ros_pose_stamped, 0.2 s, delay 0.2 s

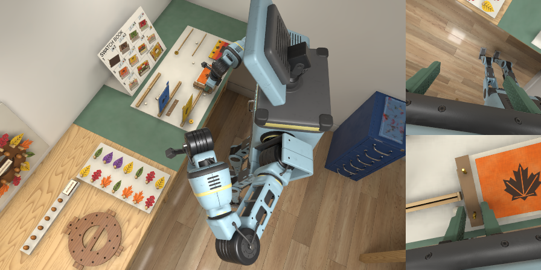R 313 -318 851, 26 -8 -96, -27 -96 1, 28. L 283 320 1229, 0 0 -100, 0 -100 0, 110. Base. Camera 260 647 2120, 2 -46 -89, -98 -16 6
right_pose: {position: {x: 0.3127, y: -0.3184, z: 0.8505}, orientation: {x: 0.981, y: -0.136, z: 0.134, w: 0.023}}
right_gripper: {position: 0.0278}
left_pose: {position: {x: 0.2825, y: 0.3198, z: 1.2286}, orientation: {x: 1.000, y: 0.000, z: -0.002, w: 0.001}}
left_gripper: {position: 0.1100}
base: {forward: 0.0000, left: 0.0000, turn_left: 0.000}

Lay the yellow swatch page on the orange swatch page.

right_pose: {position: {x: 0.3213, y: -0.2869, z: 0.9141}, orientation: {x: 0.977, y: -0.136, z: 0.162, w: 0.026}}
right_gripper: {position: 0.0398}
left_pose: {position: {x: 0.2824, y: 0.3196, z: 1.2285}, orientation: {x: 1.000, y: 0.000, z: -0.002, w: 0.001}}
